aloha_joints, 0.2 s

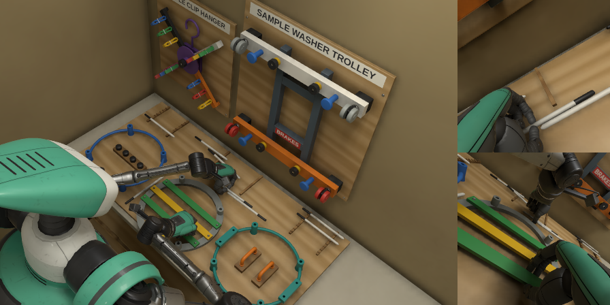R joints 55 34 -87 127 5 -93 90, 389 -16 855, 16 3 -99, 99 -4 16, 17, tips 15 32 124, 24 64 125, 6 64 125, -10 43 56, -22 42 51. L joints 48 7 -43 70 14 -65 45, 628 13 827, 1 -15 -99, -100 -4 0, 0, tips 18 -36 105, 19 -54 107, 7 -44 68, -10 -40 60, -21 -40 54. Torso joints 274. Base. Camera -187 -659 2204, 51 43 -75, 69 -73 6
[0.834, 0.128, -0.755, 1.220, 0.246, -1.137, 0.783, 0.00, 0.018, -0.036, 0.105, 0.019, -0.054, 0.107, 0.007, -0.044, 0.068, -0.010, -0.040, 0.060, -0.021, -0.040, 0.054, 0.952, 0.599, -1.512, 2.217, 0.083, -1.622, 1.571, 0.17, 0.015, 0.032, 0.124, 0.024, 0.064, 0.125, 0.006, 0.064, 0.125, -0.010, 0.043, 0.056, -0.022, 0.042, 0.051, 0.274, 0.000, 0.000, 0.000]

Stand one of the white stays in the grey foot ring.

[0.836, 0.129, -0.753, 1.229, 0.248, -1.149, 0.782, 0.00, 0.018, -0.039, 0.104, 0.019, -0.051, 0.106, 0.007, -0.044, 0.066, -0.010, -0.040, 0.059, -0.021, -0.040, 0.053, 0.952, 0.599, -1.513, 2.217, 0.082, -1.620, 1.571, 0.02, 0.016, 0.053, 0.117, 0.022, 0.052, 0.121, 0.006, 0.055, 0.122, -0.010, 0.042, 0.056, -0.022, 0.042, 0.051, 0.274, 0.000, 0.000, 0.000]
